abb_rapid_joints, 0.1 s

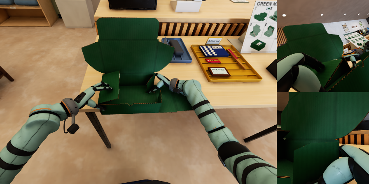R joints 34 27 -7 81 107 -56 1, 595 -130 798, 1 84 -54, 91 21 35, 72, tips 24 -1 104, 17 81 106, 3 86 105. L joints 25 38 -21 123 64 -41 26, 482 63 869, 21 -68 -70, -73 37 -58, 73, tips 13 3 105, 18 -81 106, 3 -83 105. Torso joints 168. Base. Head -8 39. Camera 186 -11 1276, 61 -11 -79, -14 -99 3
T_ROB_R: MoveAbsJ [34.1,26.5,-6.7,80.9,107.1,-55.7,1.1], vmax, fine, tool0;
T_ROB_R: g_MoveTo 71.8;
T_ROB_R: Set_thumb [24.3,-0.9,104.5];
T_ROB_R: Set_index [17.4,81.0,106.1];
T_ROB_R: Set_middle [3.2,86.1,104.9];
T_ROB_L: MoveAbsJ [24.6,37.5,-20.8,122.8,64.4,-41.4,25.7], vmax, fine, tool0;
T_ROB_L: g_MoveTo 72.5;
T_ROB_L: Set_thumb [13.2,3.5,105.1];
T_ROB_L: Set_index [17.6,-80.8,106.4];
T_ROB_L: Set_middle [3.4,-82.5,104.9];
Set_torso [168.1];
Set_base [0.0,0.0,0.0];
Set_head [-8.0,39.5];

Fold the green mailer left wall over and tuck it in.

T_ROB_R: MoveAbsJ [33.8,25.1,-6.0,79.6,106.9,-55.4,-3.3], vmax, fine, tool0;
T_ROB_R: g_MoveTo 67.5;
T_ROB_R: Set_thumb [-10.6,1.7,99.4];
T_ROB_R: Set_index [17.4,79.0,106.7];
T_ROB_R: Set_middle [3.1,85.9,104.9];
T_ROB_L: MoveAbsJ [27.6,37.6,-21.6,122.9,62.7,-48.7,32.0], vmax, fine, tool0;
T_ROB_L: g_MoveTo 69.9;
T_ROB_L: Set_thumb [12.7,1.5,105.6];
T_ROB_L: Set_index [17.7,-82.2,105.9];
T_ROB_L: Set_middle [3.0,-80.8,105.1];
Set_torso [167.1];
Set_base [0.0,0.1,0.0];
Set_head [-7.9,39.4];
